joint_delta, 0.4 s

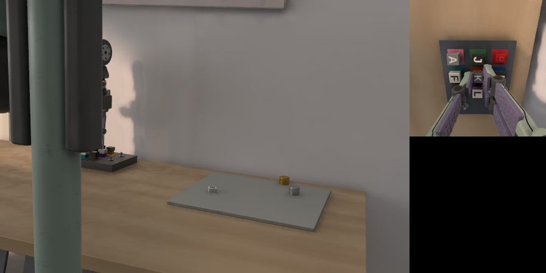R joints -55 104 109 65 70 79 -94, 812 268 773, 0 0 -100, 100 -4 0, 17. Torso joints 580. Base. Camera -241 -390 1027, 94 30 -18, 32 -95 6

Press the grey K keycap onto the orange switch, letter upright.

R499502499501498502500510
